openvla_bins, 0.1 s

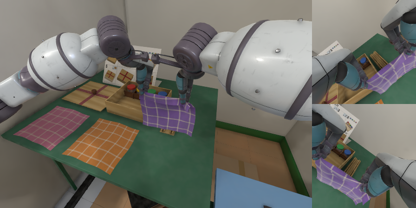R 103 -22 579, -1 80 60, 29 -57 77, 0, tips 19 49 153, 28 64 155, 6 62 153. L -49 -60 623, -2 80 59, -45 52 -72, 0, tips 17 -46 155, 27 -61 154, 6 -61 154. Base. Camera 1376, 1 -80 -60

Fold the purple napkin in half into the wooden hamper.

134 130 127 128 128 128 0 128 128 128 128 128 128 128 128 128 134 130 127 128 128 128 1 128 128 128 128 128 128 128 128 128 128 128 128
